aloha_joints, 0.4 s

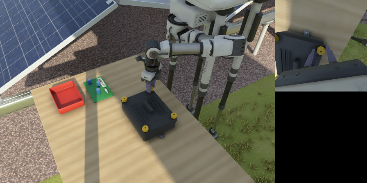R joints -101 108 76 128 67 89 -147, 541 192 88, 0 0 -100, -88 -47 0, 32. Torso joints 559. Base. Camera 1036 902 914, -36 -61 -70, -86 51 0
[-1.759, 1.890, 1.324, 2.232, 1.170, 1.560, -2.568, 0.29, 0.559, 0.000, 0.000, 0.000]

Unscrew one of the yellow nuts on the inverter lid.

[-1.755, 1.874, 1.316, 2.231, 1.178, 1.575, -2.465, 0.29, 0.559, 0.000, 0.000, 0.000]
